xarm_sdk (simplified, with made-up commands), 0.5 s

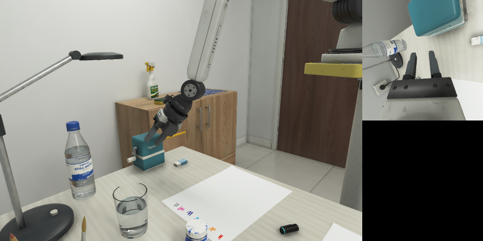R 623 -159 116, 57 -30 -77, -82 -21 -53, 26. Camera 719 482 351, -26 -93 -27, -96 28 -4
arm.set_servo_cartesian([623.2, -159.5, 116.2, -145.3, -21.5, -89.9])
arm.set_gripper_position(319)

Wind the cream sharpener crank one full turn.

arm.set_servo_cartesian([660.6, -151.5, 99.1, -133.8, -14.3, -128.2])
